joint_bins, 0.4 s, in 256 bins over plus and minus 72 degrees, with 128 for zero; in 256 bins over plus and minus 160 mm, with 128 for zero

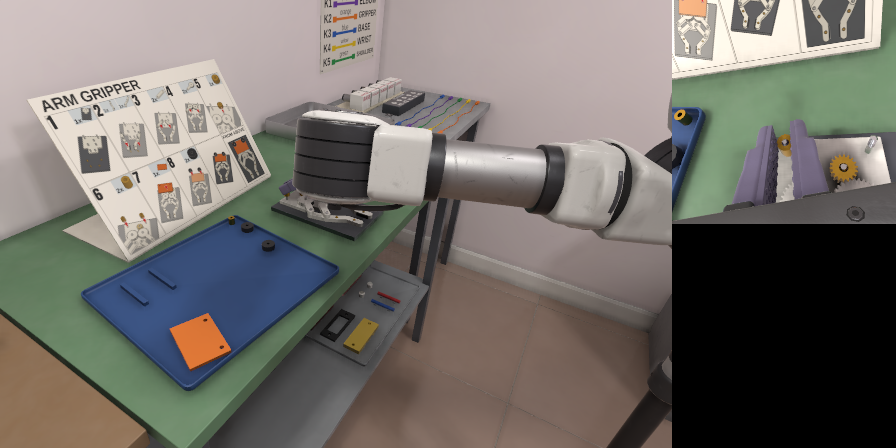R joints -31 93 108 106 148 76 -102, 866 -135 52, 80 15 -59, 17 -98 -1, 12. Torso joints 626. Base. Camera 362 499 467, 43 -73 -53, -85 -53 4

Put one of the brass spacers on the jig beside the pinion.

128 127 129 127 130 128 127 0 128 128 128 128
